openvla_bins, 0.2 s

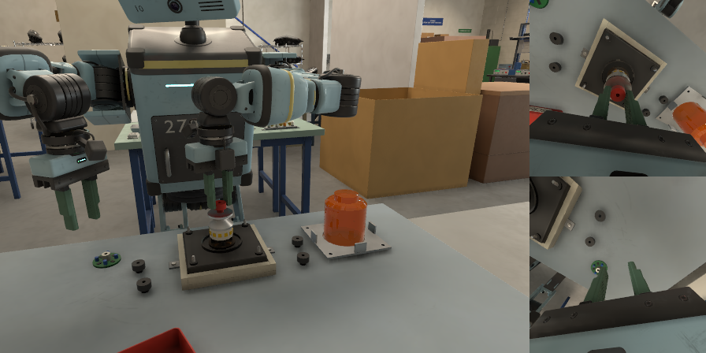R -320 72 622, 2 95 32, -37 30 -88, 37. L -92 49 716, 1 95 31, 84 -18 52, 25. Base. Camera 404, -1 -95 -31

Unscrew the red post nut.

128 128 128 128 128 128 85 128 128 128 127 45 101 1 128 128 128
